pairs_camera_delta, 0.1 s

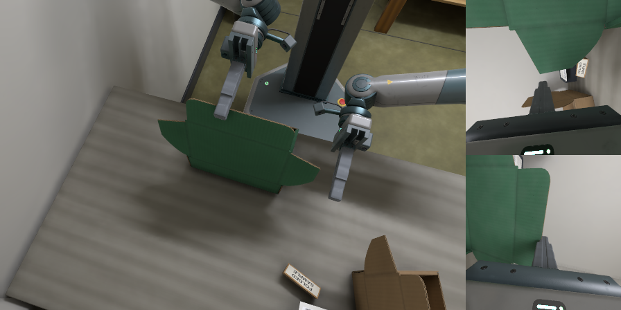R -23 -85 635, -32 92 -21, -5 -24 -97, 0. L 222 86 688, -32 91 -28, 3 30 95, 0. Base. Camera 1686, 0 -38 -92

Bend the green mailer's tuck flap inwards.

R: position x=+9 y=-5 z=+46 rotation rx=+1.2 ry=+0.4 rz=-0.2 | L: position x=+0 y=+1 z=+0 rotation rx=+0.0 ry=+0.0 rz=+0.0 | base forward=+0 left=+0 turn_left=+0.0
